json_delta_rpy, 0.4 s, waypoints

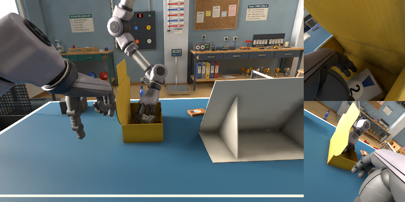R 100 -331 212, 1 14 -99, 9 99 14, 78, tips 15 0 124, 25 93 126, 5 94 125, -11 40 66, -27 38 59. L 48 67 34, -10 -1 -99, 8 100 -2, 78, tips 15 0 124, 25 -93 126, 5 -93 125, -11 -40 66, -27 -38 60. Base. Camera 371 -642 401, -35 87 -35, 93 36 -4

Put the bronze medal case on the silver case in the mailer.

{"right": {"position": {"x": 0.2, "y": 0.2, "z": -0.1}, "grip": 0.81, "thumb": {"thumb_x": 0.2, "thumb_y": 0.3, "thumb_z": -0.1}, "index": {"index_x": 0.1, "index_y": 0.2, "index_z": 0.0}, "middle": {"middle_x": 0.0, "middle_y": -0.2, "middle_z": -0.1}, "ring": {"ring_x": -0.1, "ring_y": -0.3, "ring_z": 0.4}, "little": {"little_x": 0.0, "little_y": 0.0, "little_z": 0.1}}, "left": {"position": {"x": 0.3, "y": -0.1, "z": 26.5}, "grip": 0.82, "thumb": {"thumb_x": 0.1, "thumb_y": -0.1, "thumb_z": 0.0}, "index": {"index_x": 0.0, "index_y": -0.2, "index_z": 0.0}, "ring": {"ring_x": -0.1, "ring_y": 0.0, "ring_z": 0.1}, "little": {"little_x": -0.3, "little_y": -0.2, "little_z": -0.5}}}
